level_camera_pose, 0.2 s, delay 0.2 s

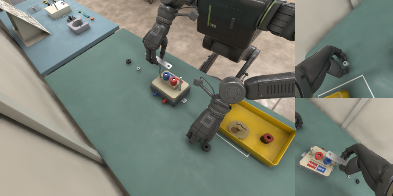R -11 437 477, 0 100 0, -73 0 -69, 19, tips 14 29 124, 24 63 125, 7 63 125, -10 43 56, -22 42 51. L 118 591 210, 0 100 0, 72 0 69, 28, tips 15 -25 124, 23 -68 125, 7 -68 125, -10 -40 66, -22 -39 59. Base. Camera 606, -11 83 55, 99 13 0
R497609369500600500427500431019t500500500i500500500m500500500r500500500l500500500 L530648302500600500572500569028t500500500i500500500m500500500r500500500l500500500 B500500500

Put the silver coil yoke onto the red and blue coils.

R509611358500600500428500431004t503521493i498489496m499489495 Lr499500500l500500499
